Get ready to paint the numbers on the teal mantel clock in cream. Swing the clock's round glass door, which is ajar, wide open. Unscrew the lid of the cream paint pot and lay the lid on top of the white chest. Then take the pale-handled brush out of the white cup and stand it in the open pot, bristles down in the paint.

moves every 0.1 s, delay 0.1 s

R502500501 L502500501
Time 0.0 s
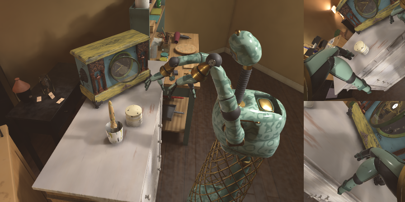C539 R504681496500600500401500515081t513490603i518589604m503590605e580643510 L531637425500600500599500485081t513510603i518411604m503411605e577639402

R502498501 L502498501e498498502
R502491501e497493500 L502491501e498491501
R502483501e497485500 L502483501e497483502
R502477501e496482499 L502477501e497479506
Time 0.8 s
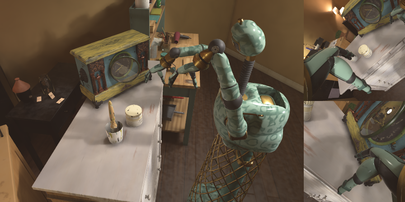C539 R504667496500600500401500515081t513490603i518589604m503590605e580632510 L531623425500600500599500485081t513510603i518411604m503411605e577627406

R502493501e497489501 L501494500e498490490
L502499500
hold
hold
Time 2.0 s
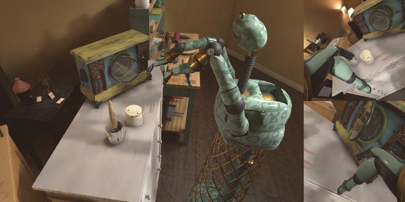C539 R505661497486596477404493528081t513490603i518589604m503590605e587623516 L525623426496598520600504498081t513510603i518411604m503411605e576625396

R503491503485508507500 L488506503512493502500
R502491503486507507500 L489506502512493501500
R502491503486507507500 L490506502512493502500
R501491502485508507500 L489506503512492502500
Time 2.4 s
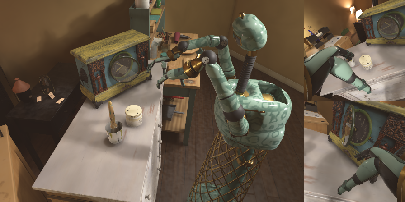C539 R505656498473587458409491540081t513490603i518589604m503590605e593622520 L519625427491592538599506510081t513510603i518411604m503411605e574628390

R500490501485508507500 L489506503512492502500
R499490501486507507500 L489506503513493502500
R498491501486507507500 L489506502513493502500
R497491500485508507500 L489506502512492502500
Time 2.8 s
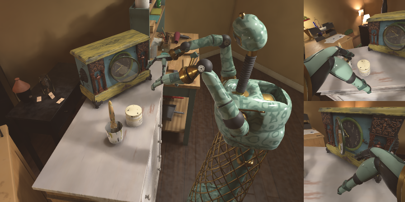C539 R503651497457569442416492554081t513490603i518589604m503590605e597620521 L512628429482582555597505525081t513510603i518411604m503411605e573633383

R496491500485508507500e499500500 L489506503512492502500
R496491499486507507500e497501502 L489506503512493501500
R496491499486507507500e496501499 L490506504512494501500
R496492499488506506500e496500497 L492504503510494502500
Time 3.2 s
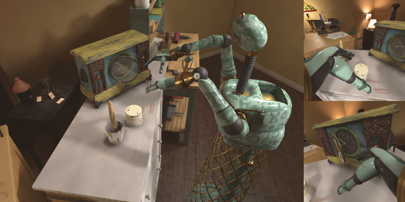C539 R500646496443550435424497564081t513490603i518589604m503590605e598620520 L506630430473570567593502536081t513510603i518411604m503411605e572636380

R498495499491504505500e496500496 L495503502507495501500
R500498500495503503500e496500497 L498502502504498501500
hold
hold
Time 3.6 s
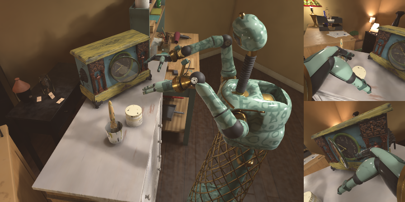C539 R499644496438542433426499568081t513490603i518589604m503590605e598620519 L504631430470564570592500540081t513510603i518411604m503411605e572638379

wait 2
L502500501
R496500499
R484499494
R478499487
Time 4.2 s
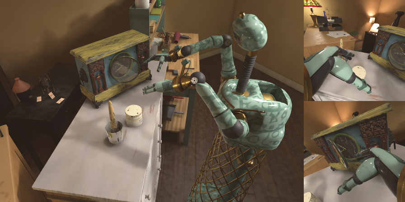C539 R498644495438542434427500568081t513490603i518589604m503590605e597620519 L504631430469564570592500540081t513510603i518411604m503411605e572638379

R478500479499499500500
R486500472499498501500
R499499468498497502500
R507499465498496503500
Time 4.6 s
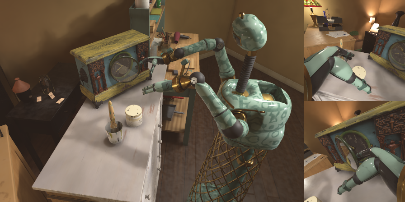C539 R488644486439542432426500567081t513490603i518589604m503590605e587623514 L503631430470564570592500540081t513510603i518411604m503411605e572638379

R506499464498495503500
R500500465497495502500
R492502467497495502500
R486502469497495502500
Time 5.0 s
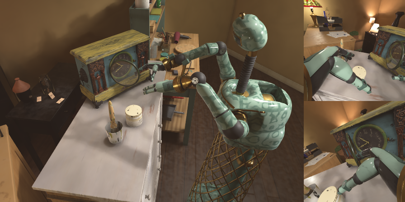C539 R490644469443537427421500562081t513490603i518589604m503590605e586623503 L504631430469564570592500540081t513510603i518411604m503411605e572638379

R481501470497494502500
R480501473497495502500
R482502480497496502500
R494507490498496502500
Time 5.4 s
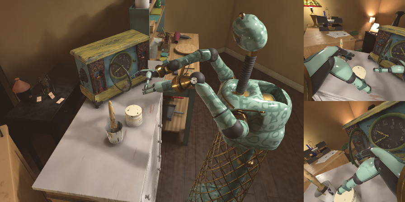C539 R481644455448533421417500555081t513490603i518589604m503590605e575630499 L503631430470564570592500540081t513510603i518411604m503411605e572637379

R511515502499497501500
R518525508500496501500 L501501508501499501500
R513536508501491500500 L495506519503498501500
R504546504501487499500 L486512530504497502500
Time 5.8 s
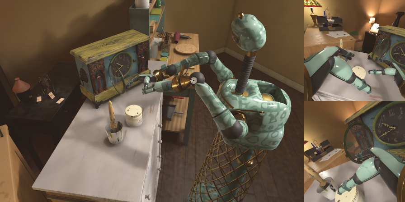C539 R482651453452531418413500550081t513490603i518589604m503590605e576630495 L503631431469564570592500540081t513510603i518411604m503411605e572637379

R497553503501485499500 L478517539506497503500
R495550502501485499500 L475519543507497503500
R497539501501488499500 L476518544507496503500
R502525500501492500500 L480517543507496504500
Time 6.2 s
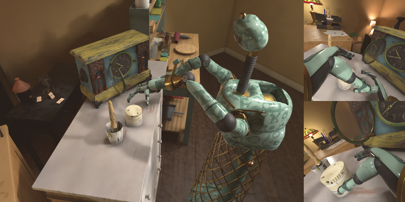C539 R481674454474533409404500528081t513490603i518589604m503590605e564642502 L492639449463556574589500545081t513510603i518411604m503411605e564635390

R506509499501497500500 L482516540508497505500
R508500499 L481513528508497505500
R507499499 L478509511508498505500
L473507496508498505500
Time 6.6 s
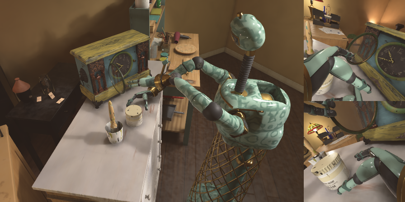C539 R481678454478534409403500524081t513490603i518589604m503590605e563643503 L483645464457546577587500549081t513510603i518411604m503411605e559635399

L469507488509497505500
L467506486509495505500
L467505489508494505500
L470504494508495505500
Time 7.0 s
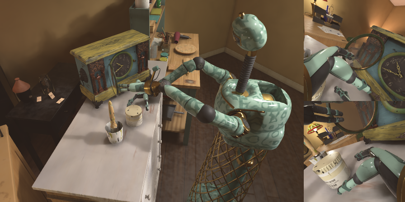C539 R481679453478534409403500524081t513490603i518589604m503590605e563643503 L469647460450533580585500553081t513510603i518411604m503411605e553641401

L473502498507495506500
L479502500506495505500
L487502501504497503500
L494501501503498502500
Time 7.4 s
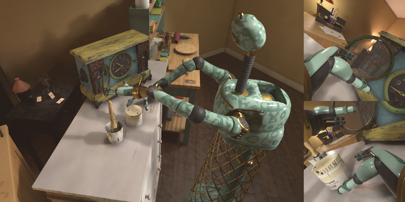C539 R481679454478534409403500524081t513490603i518589604m503590605e563643503 L455649458443521579581500558081t513510603i518411604m503411605e547648408

L500500500
hold
hold
hold
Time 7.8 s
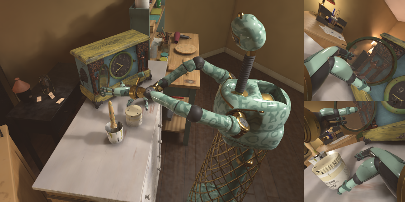C539 R481679454478534409403500524081t513490603i518589604m503590605e563643503 L452648458441517579580500560081t513510603i518411604m503411605e545650411

hold
hold
R505501502
R507500502
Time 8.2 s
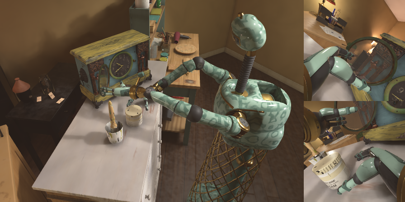C539 R481679454478534409403500524081t513490603i518589604m503590605e563643503 L452648458441517579580500560081t513510603i518411604m503411605e545650411

R507500501
hold
hold
hold
R502503492 L509503497497503500500
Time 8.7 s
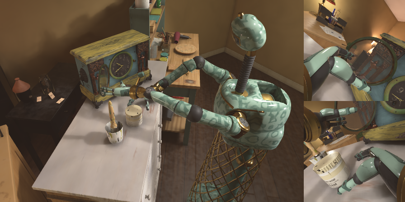C539 R482679454478534409403500524081t513490603i518589604m503590605e563642503 L452648458441517579580500560081t513510603i518411604m503411605e545650411

R500505483 L514505493494507499500
R498506478 L519506487491510498500
R498505476 L522507484489512498500
R499503478e490520495 L523507484489512498500
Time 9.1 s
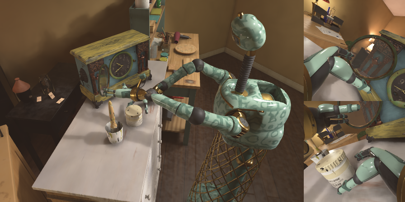C539 R480681446478534409403500524081t513490603i518589604m503590605e561647497 L457650454451527583587504550081t513510603i518411604m503410605e548648401

R500502482e490520500 L523506486489512498500
R501501489e492518499 L522506488489513498500
R502500492e495515496 L522507489488514498500
L523507488488514498500
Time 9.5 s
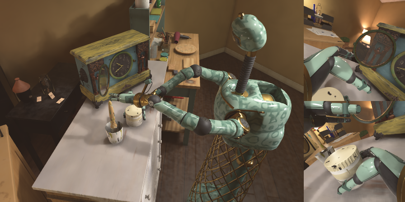C539 R478681438478534409403500524081t513490603i518589604m503590605e559652497 L465653447466540585594507534081t513510603i518411604m503410605e550650393

R506501500 L522507487488514498500
L522507487488514499500
L521507487489513498500
L521508487489513498500
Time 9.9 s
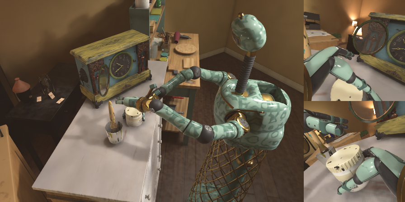C539 R477681437478534409403500524081t513489603i518589604m503590605e559653496 L475657440487558581599508510081t513510603i518411604m503410605e552654385

L520508487489513498500
L517507490490511498500
L514506493493508499500
L509503497496504499500
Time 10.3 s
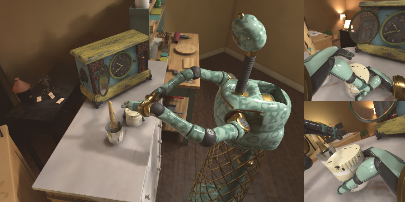C539 R477681437478534409403500524081t513489603i518589604m503590605e559653496 L482660435502568573600505493081t513510603i518411604m503410605e553655384

hold
hold
hold
hold
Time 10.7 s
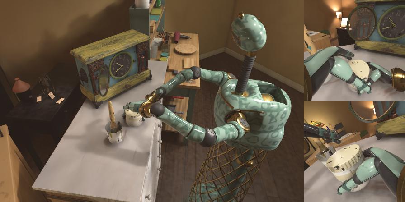C539 R477681437478534409403500524081t513489603i518589604m503590605e559653496 L483661434505571571599504489081t513510603i518411604m503410605e553655384

hold
L504500501
L506500502
hold
hold
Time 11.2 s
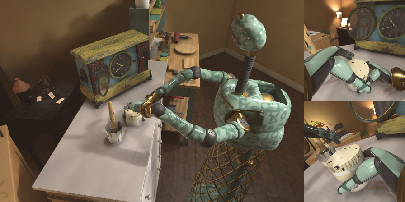C539 R477681437478534409403500524081t513489603i518589604m503590605e559653496 L484661434505571571599504489081t513510603i518411604m503410605e554655383

L503500502
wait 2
Lt500503499i500496498m500498499
Lt500510495i500489494m500493496
Lt498515491i500484490m500487492
Lt500517488i500482488m500486491
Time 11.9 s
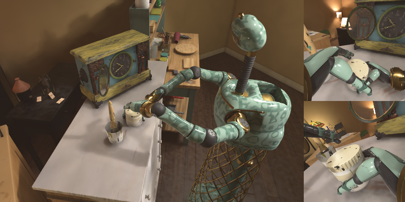C539 R477681437478534409403500524081t513489603i518589604m503590605e559653496 L484661434505571571599504489081t512519599i518404601m503404602e554655383

Lt500512490i500487490m500486490
Lt500507493i500491492m500490492
Li500494494
Lt500501499i500495495
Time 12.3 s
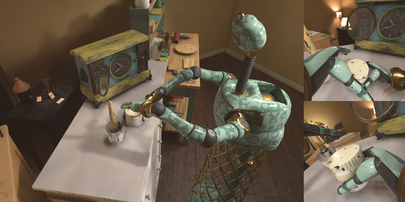C539 R477681437478534409403500524081t513489603i518589604m503590605e559653496 L484661434505571571599504489081t512531589i517393594m503390591e554655383

Lt501501499i500496495
Li500496496
Li501497495
Li501497496
Li501498496
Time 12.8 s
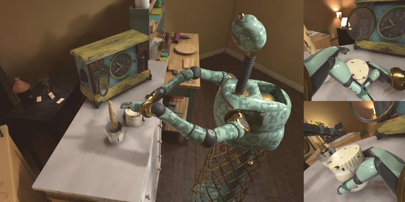C539 R477681437478534409403500524081t513489603i518589604m503590605e559653496 L484661434505571571599504489081t513531589i518390592m503389591e554655383

Rt500501501i500499501m500498500 Lt500499501i500504502m500502501
Rt500510501i500490501m500490500 Lt500492507i500515510m500510508
Rt500511501i500488501m500488500 Lt500488509i500513510m500512509
Rt500507501i500501500m500489500 Lt500489509i500512509m500511509
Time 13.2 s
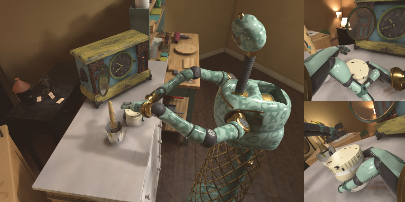C539 R477681437478534409403500524077t513494604i518583606m503584605e559653496 L484661434505571571599504489081t513528592i518397595m503394595e554655383

Rt500506501i500501500m500502500 Lt500493505i500505503m500505503
Rt500513503i500495502m500500501 Li500504502m500505503
Rt501521502i499485503m500498501 Lt500496502
Rm500496500 Lt500501500i500503502m500501501
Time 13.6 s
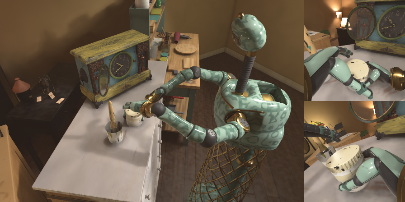C539 R477681437478534409403500524076t513495604i518584606m503582606e559653496 L484661434505571571599504489081t513518599i518405601m503403601e554655383

Ri500489502 Lt500506496i500501500m500500501
Ri500489502 Lt500501500m500501501
Lt500495501i500503501m500503501
Lt500487505i500508503m500505501
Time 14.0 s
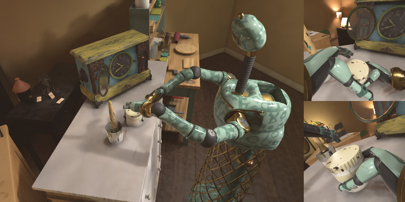C539 R478681437478534409403500524075t513495604i518584606m503580606e559653496 L484661434505571571599504489081t513519599i518407601m503405603e554655383

Lt500501499i500498500m500501500
Lt500502499i500498499
Li500495498m500498500
R511501501 Lt500500501
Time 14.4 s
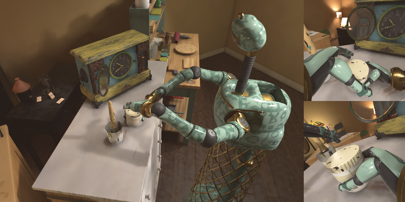C539 R478681437478534409403500524075t513495604i518584606m503580606e559653496 L484661434505571571599504489081t513516600i518407602m503406603e554655383

R516501501e502493502 Lt500499501m500499500
R518501501500499501500 L503503504500502501500
R518501502 L501507507500505501500
R514501502500500500500 L500510508500507500500
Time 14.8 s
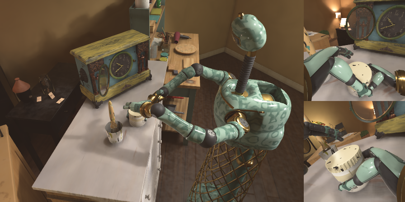C539 R483681437478534408403500523075t514495604i518584606m503580606e561647495 L484663435507571571599505485081t513515601i518406601m503405603e553655384

L500512508500507500500
L500513506500506500500
R503500501t499522502 L501512503500506500500
R503500501 L502509501500505500500
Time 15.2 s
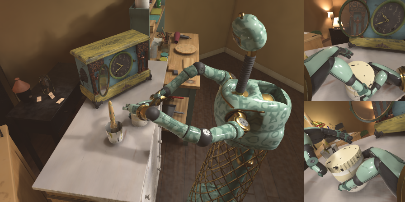C539 R484681437478534409403500523075t514495604i518583606m503580606e562646495 L483667437514570570597504476081t513515601i518406601m503405603e550658386

L503507501500503500500
L503505501500502500500
hold
L503500502
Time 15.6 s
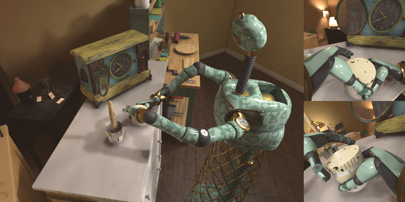C539 R484681437478534409403500523075t513495604i518583606m503580606e562646495 L483670437517570569596504472081t513515601i518406601m503405603e549660388

hold
Rt499520502i499491502 Lt500498501i500501501m500502501
Rt499509501i500496501m500499500 L505500501t500490504i500509504m500511503
Rt500499500i500501500m500501500 L508500501t500488504i500512504m500512503
Rt500498500i500502499m500502500 L507500501t500488503i500512503m500511502
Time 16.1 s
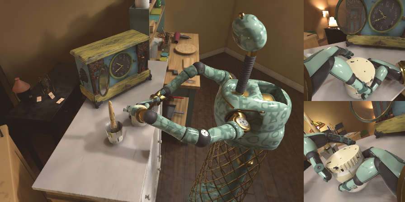C539 R484681437478534409403500523076t513494604i518583606m503581606e562646495 L484670437517570569596505472081t513509604i518413605m503413605e550660387

Rt500497500m500503500 L505500502t500492501i500508501m500511500
R504501499t500498500m500505500 Lt500507498i499500500m500504500
R504501496t500499500 L504501501t500495501i500508502m500502500
R505501495 L504501501t501472502i499521502m500507500
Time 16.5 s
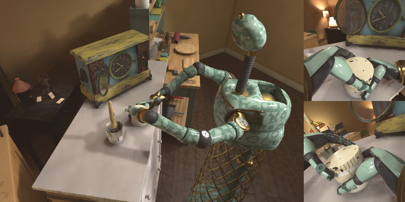C539 R483681437478534409403500523081t513488603i518584606m503584606e562646495 L484670437517570569596504472078t512508603i518417605m503419605e550660386

R504501495e495509501 Lt503451497i499533499m500514500
Rt500502501i500502500e495509503 Lt503450495i499534498m501515499
Lt504446494i499537494m501520497
Rt501502501 Lt504448494i499538494m501521497
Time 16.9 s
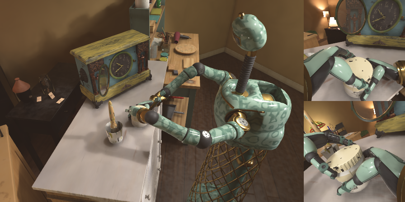C539 R484681436478534409403500524081t513488603i518585606m503586606e562647494 L484670437517570569596505472071t513503605i518420606m503419606e550660386

Ri501501500
R503500500t500503501i500501500m500499500
Rt500501501m500491500
Rt500513503i499491502m500496500
Rt501533503i499477503m500491500
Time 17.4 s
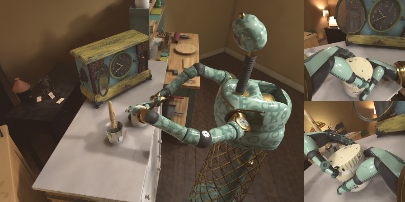C539 R484681435478534409403500523081t513489603i518587605m503584606e562647494 L485670437517570569596504472070t514503605i519420605m502421606e550660386

Rt502553499i499465501m500487499
Rt503554497i499467500m500484499 Lt500448493m503519497
Rm500483499
Ri499469500
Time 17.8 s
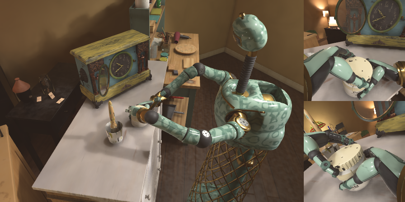C539 R484681435478534409403500523070t513498605i517580606m503580606e562647494 L485670437517570569596504472070t514503605i519420605m502421606e550660387

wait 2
L503501502499492501500
L504501502499480501500
L505501502500472501500e520486480
L505502503500468501500e522474488
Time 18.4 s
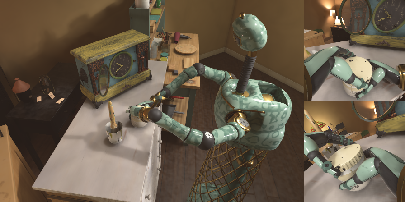C539 R484681435479534408403500523070t512498605i518580606m504580606e562648495 L485670437508571570599503485069t509502605i521421606m503420606e553658382

L503504503500466501500t512449494e519470498
Rt509545496m498482498 L501506503500464501500t519449495
L500507502500461501500t524448495m499521497
Rt512545496i497468499m497481498 L498506501500468502500t515449495i493534494
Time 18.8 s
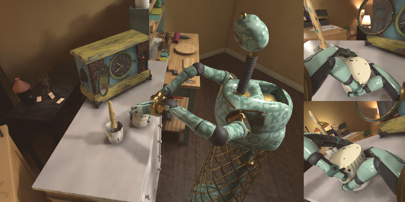C539 R486680435482534408402499519069t508499605i519580607m506581606e560649498 L486669437473572564593503536068t499502603i524423606m506420606e562643382

L498505501500483503500
Lt499449493m500519497
Ri499470499m499484498 Lt497450493
L501502500
